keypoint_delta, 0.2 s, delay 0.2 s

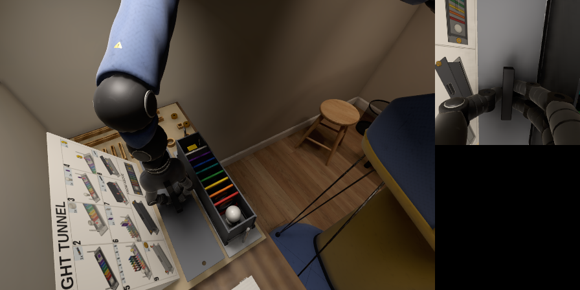R -128 568 257, 3 100 2, 87 -3 49, 12, tips 0 -18 176, 15 16 178, -15 17 177. Base. Camera 663, 1 78 62, 100 -1 0

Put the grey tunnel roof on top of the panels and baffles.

R544400526512500505492500494t500524488i500480491m500481492 B500500500
